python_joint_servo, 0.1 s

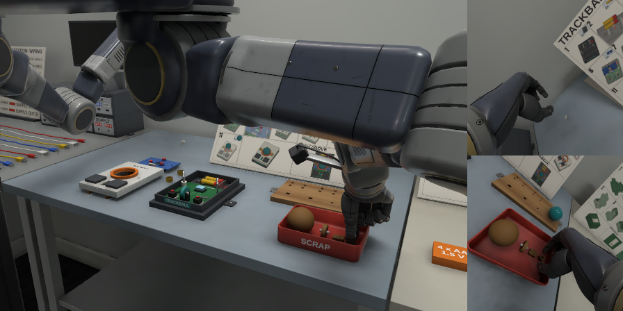R joints 102 87 -115 119 54 -36 33, 373 -369 23, 0 0 -100, 100 0 0, 12, tips 15 28 124, 15 66 126, 6 44 74, -10 40 66, -21 39 59. L joints 18 65 -24 72 24 -80 -4, 695 218 222, 24 7 -97, -95 22 -22, 11, tips 15 -29 124, 15 -65 126, 7 -43 74, -10 -40 66, -22 -39 60. Torso joints 518. Base. Camera -270 -466 382, 83 45 -32, 48 -88 0
right.servo_j([1.786, 1.513, -2.014, 2.075, 0.934, -0.630, 0.583])
right.gripper.move(0.012)
right.move_thumb(0.015, 0.028, 0.124)
right.move_index(0.015, 0.066, 0.126)
right.move_middle(0.006, 0.044, 0.074)
right.move_ring(-0.010, 0.040, 0.066)
right.move_little(-0.021, 0.039, 0.059)
left.servo_j([0.316, 1.127, -0.421, 1.251, 0.413, -1.404, -0.068])
left.gripper.move(0.011)
left.move_thumb(0.015, -0.029, 0.124)
left.move_index(0.015, -0.065, 0.126)
left.move_middle(0.007, -0.043, 0.074)
left.move_ring(-0.010, -0.040, 0.066)
left.move_little(-0.022, -0.039, 0.060)
torso.move(0.518)
base.move(0.000, 0.000, 0.000)

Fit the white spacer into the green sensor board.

right.servo_j([1.786, 1.512, -2.015, 2.075, 0.933, -0.631, 0.583])
right.move_thumb(0.015, 0.027, 0.124)
right.move_middle(0.006, 0.043, 0.074)
left.servo_j([0.410, 1.130, -0.577, 1.174, 0.519, -1.340, 0.028])
left.move_thumb(0.016, -0.029, 0.124)
left.move_middle(0.007, -0.044, 0.074)
left.move_little(-0.021, -0.039, 0.060)
